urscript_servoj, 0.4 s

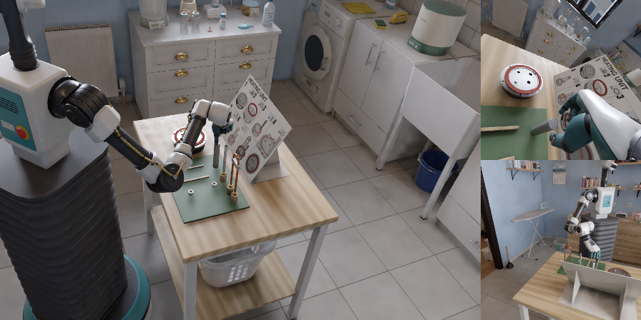R joints 13 37 103 45 -76 -10, 494 -370 164, 1 0 -100, 95 32 1, 24, tips 15 20 124, 15 74 125, 6 43 74, -10 40 66, -21 39 59. Torso joints 428. Base. Camera -731 -965 1233, 70 28 -65, 44 -89 9
servoj([0.2265, 0.6373, 1.8024, 0.7924, -1.3338, -0.1678])
rq_move(191)
set_thumb([0.015, 0.020, 0.124])
set_index([0.015, 0.074, 0.125])
set_middle([0.006, 0.043, 0.074])
set_ring([-0.010, 0.040, 0.066])
set_little([-0.021, 0.039, 0.059])
set_torso([0.428])
set_base([0.000, 0.000, 0.0000])

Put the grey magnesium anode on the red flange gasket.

servoj([0.2083, 0.5859, 1.7430, 0.7456, -1.2887, -0.2235])
set_ring([-0.010, 0.040, 0.065])
set_base([0.000, 0.000, 0.0003])
